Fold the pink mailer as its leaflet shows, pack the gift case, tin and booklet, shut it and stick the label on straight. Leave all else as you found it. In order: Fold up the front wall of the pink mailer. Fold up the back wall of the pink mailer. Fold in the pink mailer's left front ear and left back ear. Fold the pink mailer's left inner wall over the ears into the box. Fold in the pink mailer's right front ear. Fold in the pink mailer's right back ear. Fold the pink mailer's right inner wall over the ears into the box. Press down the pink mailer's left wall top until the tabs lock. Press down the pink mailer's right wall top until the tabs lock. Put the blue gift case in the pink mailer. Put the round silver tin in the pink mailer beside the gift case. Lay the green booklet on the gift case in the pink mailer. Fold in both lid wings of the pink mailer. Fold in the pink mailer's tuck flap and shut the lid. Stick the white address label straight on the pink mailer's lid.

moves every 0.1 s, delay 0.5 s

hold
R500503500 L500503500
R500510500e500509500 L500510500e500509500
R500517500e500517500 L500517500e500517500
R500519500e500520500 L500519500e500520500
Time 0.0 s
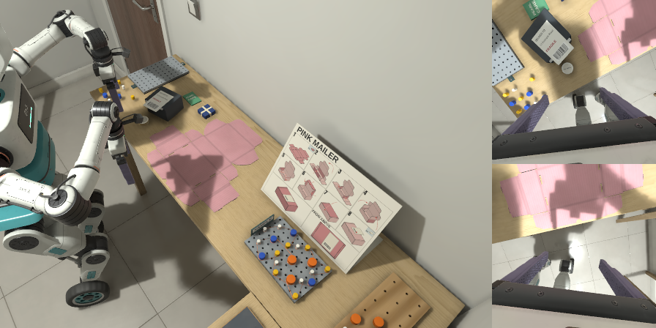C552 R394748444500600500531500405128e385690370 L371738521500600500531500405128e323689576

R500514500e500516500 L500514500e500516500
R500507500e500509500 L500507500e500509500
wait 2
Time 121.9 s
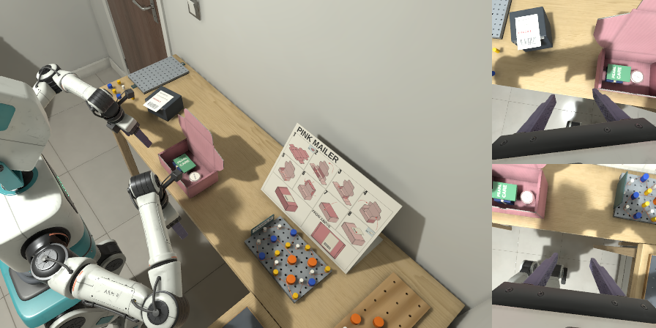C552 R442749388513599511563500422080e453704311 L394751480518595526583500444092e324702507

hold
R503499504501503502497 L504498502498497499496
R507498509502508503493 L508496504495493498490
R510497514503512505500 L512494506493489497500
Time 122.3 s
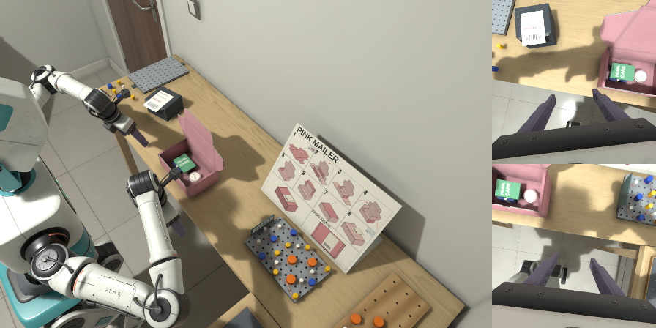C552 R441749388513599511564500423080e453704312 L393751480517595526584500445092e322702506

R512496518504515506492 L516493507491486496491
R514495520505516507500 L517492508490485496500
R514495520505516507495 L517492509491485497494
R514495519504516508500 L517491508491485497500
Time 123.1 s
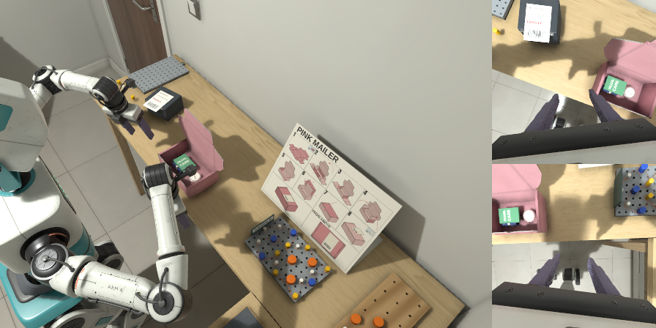C552 R447747396506599515544511411069e454704316 L399747484518597516593489466075e323702506

R514495519502516509496 L517491508490484499494
R514495519502516509500 L517491508490484499500
R515495519502516508495 L517491509491485500493
R514495520502516508500 L517491509491485500500
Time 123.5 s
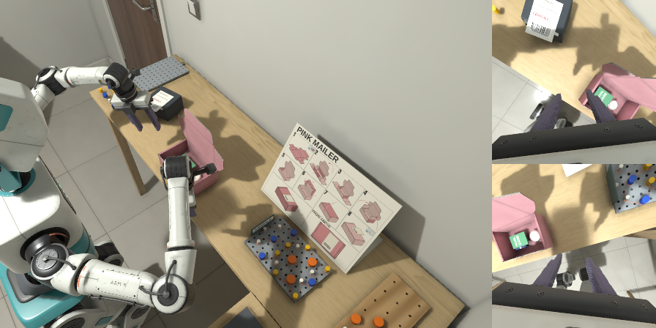C552 R454744406497598520515520403055e456705322 L408743488518598504598482494055e328702505

R514495520501516509496e501495516 L517492508490485500493
R514495519500515509500 L517492508490485501500
R514495519500515509495 L517491508490485502494
R514496519501516509500 L517491508490485502500
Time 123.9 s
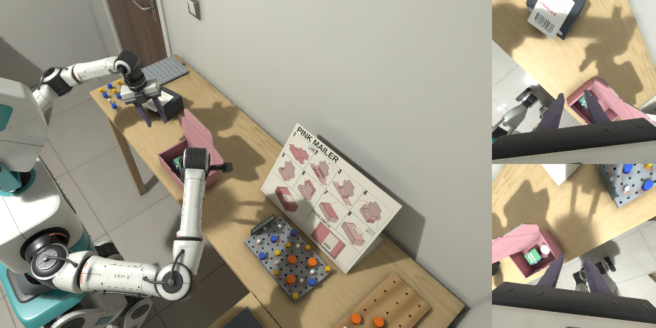C552 R460742413490597524491523403051e457705328 L415740491520598495597482517049e332701503

R514495519500516509496 L517492509491485502497
R514495519500515510500 L513494507493489502500
R514495520499515510495 L509496505495492501500
R514495519499515510500 L505498503
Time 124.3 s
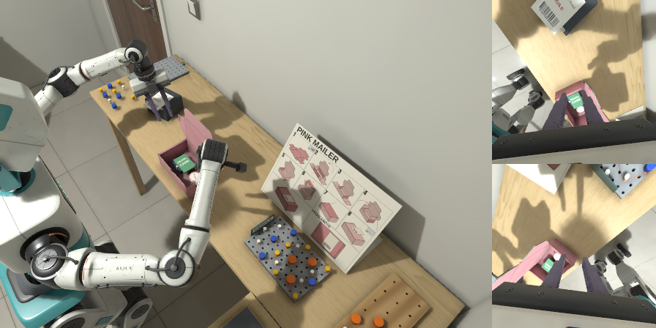C552 R466740422483594528465521409042e457703335 L422736495520597484590488542035e339699499

R513495519499514509500 L501499501500499500500
R511496515499511507500
R508497510499508505500
R504498505
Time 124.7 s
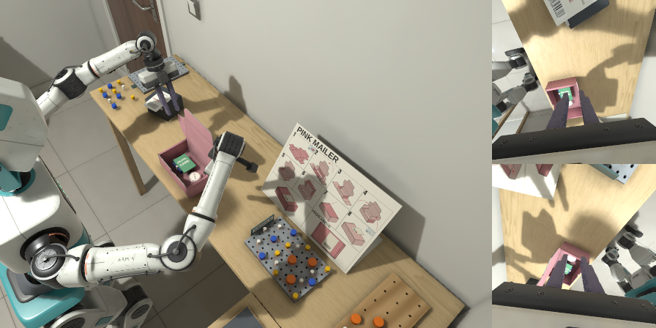C552 R472738430476591533441514420033e457702345 L429732498521594475580499560026e348695493

R501500502500501501500
hold
hold
R498512506500499500500 L504510499499501501500
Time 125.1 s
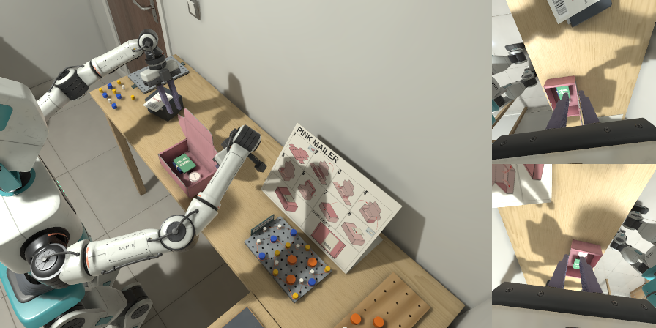C552 R478736438470588537425502434028e455700357 L430732499521594473577500563026e350695492

R495523512499498501500 L508519497499502501500
R494529514 L510523496499503501500
R494526513499498501500 L508521497499502501500
R496515507 L505512498499501501500
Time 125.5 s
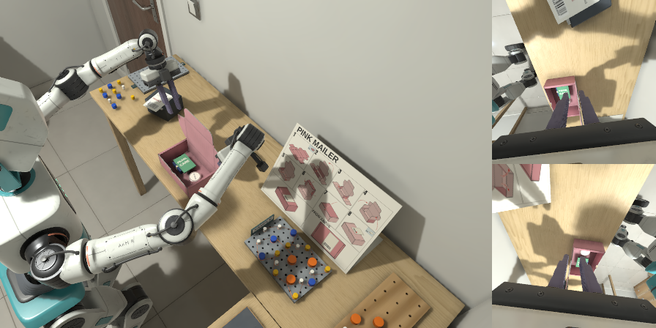C552 R479735439469587537423500436028e454699359 L430732499522594474577500563026e350695492

R499505503
L500500500
R500499500500500500472 L500500500501500500474
hold
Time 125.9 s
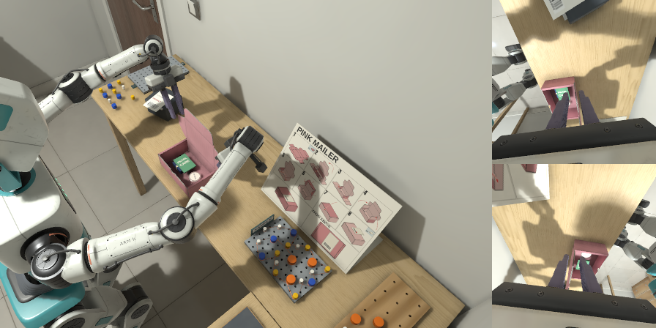C552 R477744444467587536424498435028e454703363 L433739498519594472579502561026e353697489

hold
hold
hold
hold
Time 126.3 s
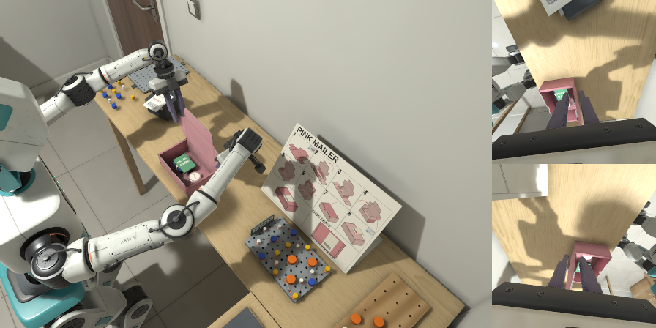C552 R476748446466587535425497434028e453704365 L434742497518594471580503560026e356698487

R500500500500501500500
R499500499500504499500 L499500498500496500500
R497500498500508499500 L498500497500491500500
R495500497500513498500 L497500496501487500500
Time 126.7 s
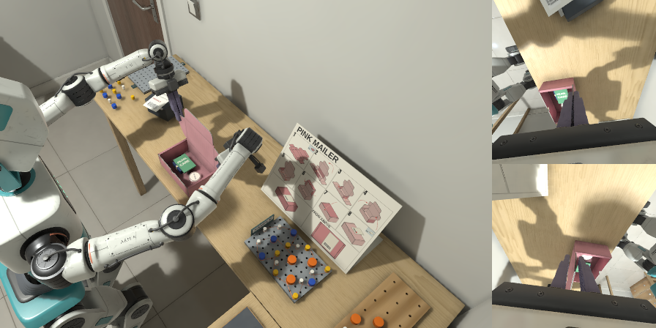C552 R476747446466587535425497434011e453704365 L434742497518594471580503561002e355698488

R493501497500517498500 L496500495501484500500
R492501496500518499500 L495500494501482500500
R492501496500518499500 L495500494500481499500
R492501497500518499500 L497500494500481499500
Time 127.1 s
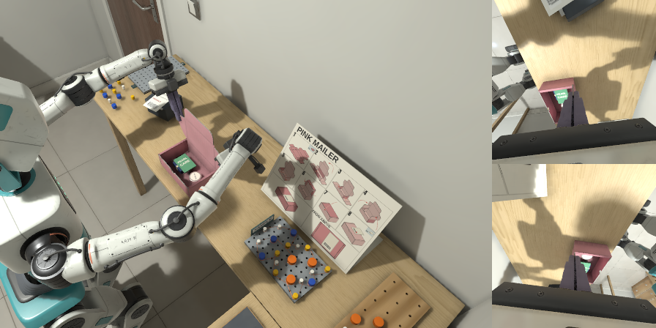C552 R476747445468587536422497437002e454705361 L434742497520594473577502564002e352700491

R492501498500518499500 L498500494500481500500
R492500499499518500500 L498500494499482500500
R492500500499518500500 L498500494499482501500
R492501500499519500500 L499500494499481500500
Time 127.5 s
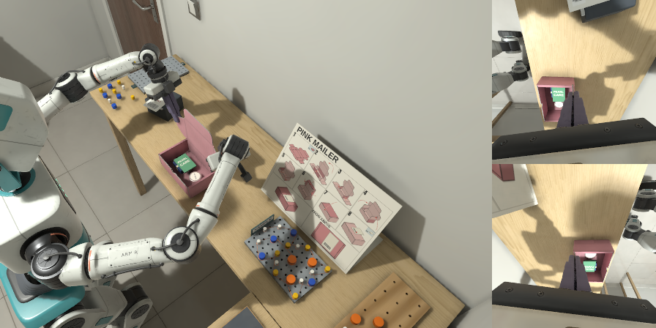C552 R474747444478588543410499456002e457707349 L432742495526594479561501579002e345702497

R492501500500518500500 L499500494499481500500
R492501501499518500500e499491498 L500500494499482500500
R492501502499518500500e499490503 L500500494500482500500e502494499
R492501502499518500500 L501500494500481500500e501494499
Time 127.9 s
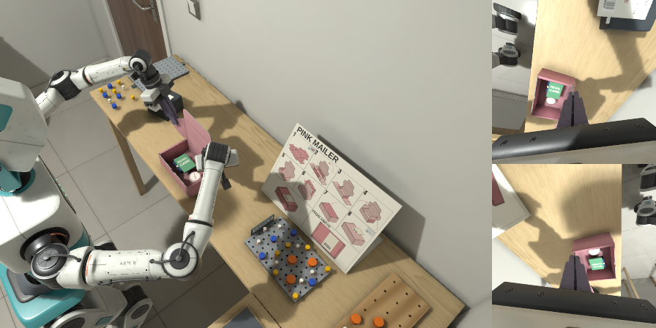C552 R470747443492587548401500483002e458707340 L431742493532594488536499593002e338703500

R492501502499518500500 L501500494500481500500
R492501502500518500500 L501500493500482499500
R492501503501518499500 L501500493500482498500
R493501503501518499500 L501500494500482498500
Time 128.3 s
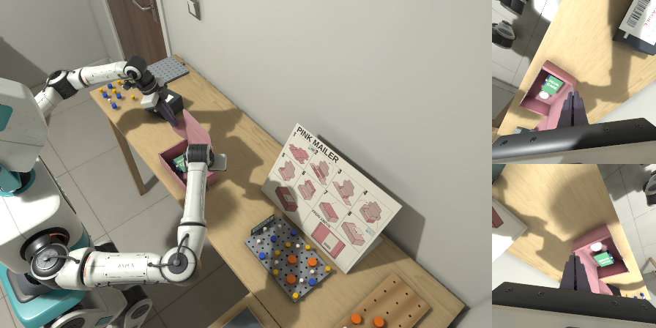C552 R467747443508587548401501516002e457704337 L430742490534594499505499600002e336702501

R493502504501518499500 L501501493500482498500
R493502504502518499500 L501501493501482497500
R493503503503517498500 L501501493501483496500
R492504502505515495500 L499503492503485493500
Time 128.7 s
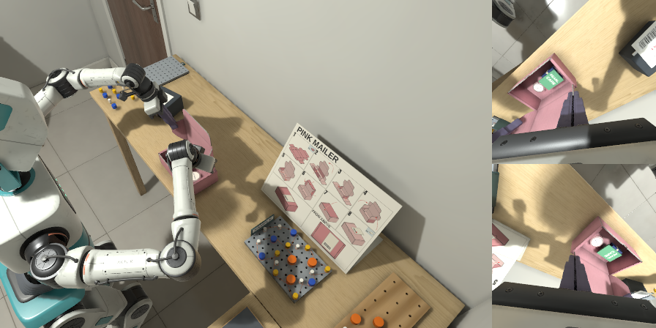C552 R464747443521587545408501540002e457702339 L430742488534594509479499598002e338700500

R492507500508512492500 L496505492506488490500
R493509498510508490500 L494507492509492487500
R494510497511504488500 L493509492510496486500
R494511496511501487500 L493510493511498486500
